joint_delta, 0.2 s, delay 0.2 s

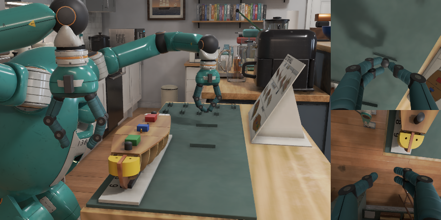R joints 112 130 -68 116 115 -102 7, 318 -478 166, 1 1 -100, 98 17 2, 35, tips 0 -27 146, 12 25 146, -12 26 146. L joints 123 71 -84 97 -75 89 67, 535 215 81, 0 0 -100, 96 27 0, 9, tips 0 13 145, 12 -16 147, -12 -10 145. Torso joints 381. Base. Camera 597 -1119 384, -16 96 -23, 99 16 0

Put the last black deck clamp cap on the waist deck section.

R500500500500500500500501t500500500i500500500m500500500 L554409507531533504642491t500495498i500507498m500500500
